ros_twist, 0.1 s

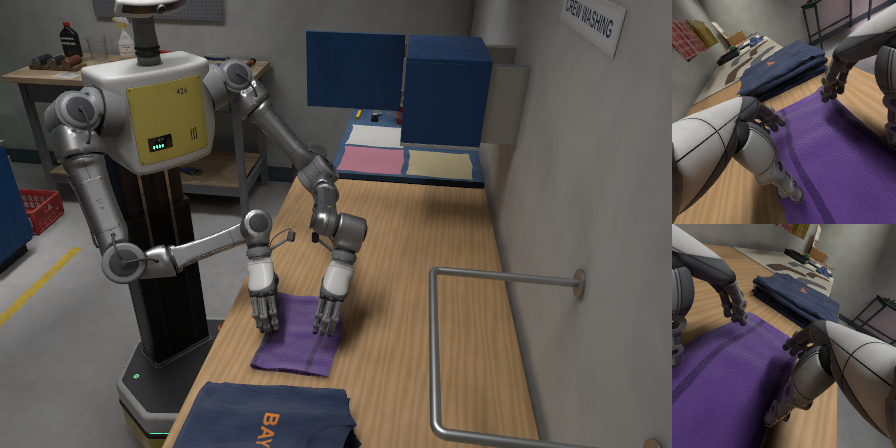R 575 -21 860, 16 10 -98, 69 -72 4, 99, tips 9 -6 134, 25 109 135, 7 108 135, -11 109 132. L 669 60 861, -13 -15 -98, -61 79 -4, 99, tips 9 7 134, 25 -109 135, 7 -108 135, -11 -109 132. Base. Camera 1426 -654 1749, -61 61 -51, 70 71 1

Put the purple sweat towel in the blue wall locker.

right_twist: {linear: {x: 0.000, y: 0.002, z: -0.047}, angular: {x: 0.04, y: 0.03, z: -0.06}}
right_gripper: {position: 0.098}
right_thumb: {thumb_x: 0.000, thumb_y: 0.000, thumb_z: 0.000}
right_index: {index_x: 0.000, index_y: 0.000, index_z: 0.000}
right_middle: {middle_x: 0.000, middle_y: 0.000, middle_z: 0.000}
right_ring: {ring_x: 0.000, ring_y: 0.000, ring_z: 0.000}
left_twist: {linear: {x: 0.006, y: -0.008, z: -0.046}, angular: {x: 0.05, y: 0.02, z: -0.09}}
left_gripper: {position: 0.099}
left_thumb: {thumb_x: 0.000, thumb_y: 0.000, thumb_z: 0.000}
left_index: {index_x: 0.000, index_y: 0.000, index_z: 0.000}
left_middle: {middle_x: 0.000, middle_y: 0.000, middle_z: 0.000}
left_ring: {ring_x: 0.000, ring_y: 0.000, ring_z: 0.000}
cmd_vel: {linear: {x: 0.000, y: 0.000}, angular: {z: 0.00}}
